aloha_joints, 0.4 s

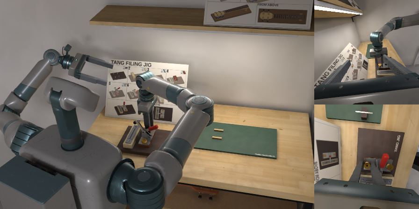R joints 91 -1 -92 74 -89 88 152, 619 122 57, 0 0 -100, -97 -23 0, 31. L joints 43 63 -12 105 117 -68 141, 610 326 303, 42 -84 -34, -90 -42 -8, 128. Torso joints 690. Base. Camera -518 -696 1114, 69 47 -55, 53 -85 -6
[0.750, 1.104, -0.214, 1.825, 2.050, -1.180, 2.460, 1.00, 1.580, -0.018, -1.604, 1.298, -1.555, 1.535, 2.656, 0.24, 0.690, 0.000, 0.000, 0.000]

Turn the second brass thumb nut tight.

[0.749, 1.105, -0.213, 1.825, 2.050, -1.179, 2.460, 1.00, 1.577, -0.021, -1.600, 1.292, -1.556, 1.543, 1.716, 0.24, 0.690, 0.000, 0.000, 0.000]
